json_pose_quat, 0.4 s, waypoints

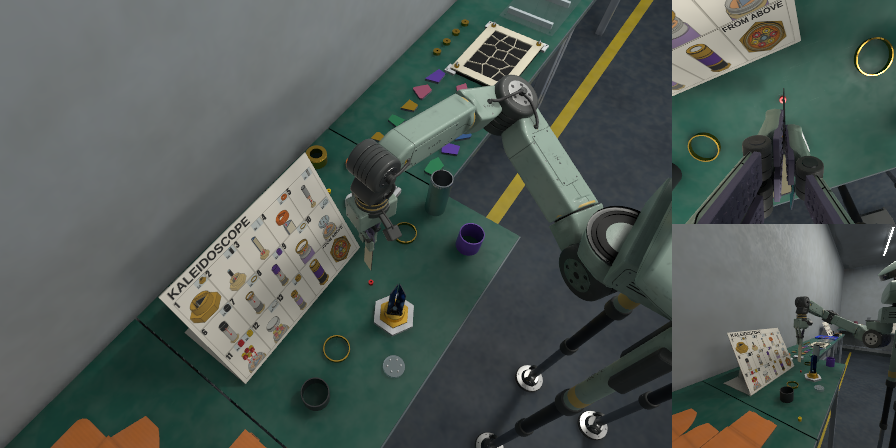R 626 193 191, 0 -1 -100, -37 -93 1, 1. Base. Camera 346 628 1088, 34 -40 -85, -79 -61 -3
{"arm": {"position": [0.626, 0.193, 0.191], "rotation": [0.003, 0.982, -0.190, 0.002], "gripper": 0.001}, "base": [0.000, 0.000, 0.000]}

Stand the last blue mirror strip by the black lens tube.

{"arm": {"position": [0.558, 0.277, 0.190], "rotation": [-0.001, 0.992, 0.126, -0.003], "gripper": 0.000}}
